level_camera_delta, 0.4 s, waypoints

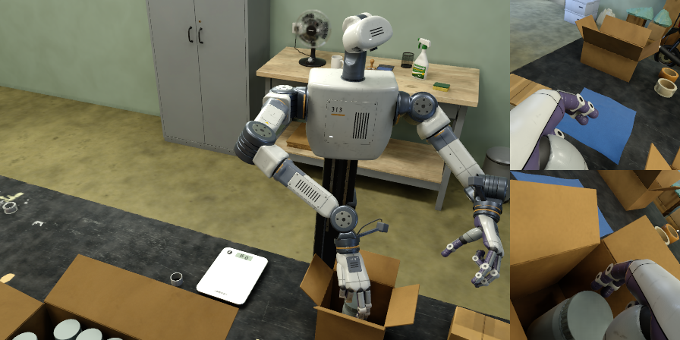R 257 927 830, -1 100 0, 16 0 -99, 82, tips 15 -3 124, 24 95 125, 6 94 125, -10 41 60, -21 40 55. L 491 777 802, -69 67 -27, -37 0 93, 88, tips 15 4 124, 24 -98 125, 6 -98 125, -10 -41 66, -21 -39 60. Base. Camera 2036, 0 53 85, 100 1 0

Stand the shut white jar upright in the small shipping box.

R500495500500500500497t500501500i500499500m500499500r500499506l501500504 L499501501499501500501t500501500i500500500r500500500l500500499 B500501500
